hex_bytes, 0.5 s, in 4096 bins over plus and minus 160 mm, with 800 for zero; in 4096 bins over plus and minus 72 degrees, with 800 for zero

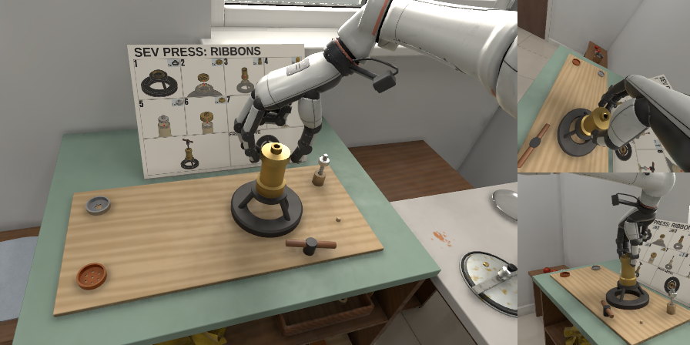R 71 386 508, 0 100 -1, -100 0 3, 59, tips 22 26 177, 34 106 178, 9 106 178, -14 57 94, -30 55 84. Camera 559, 7 65 75, 99 -10 0

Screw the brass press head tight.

800800800800800800BA980D8C87DE7F67857EB8007887E08017FF7CB7FB8017CE
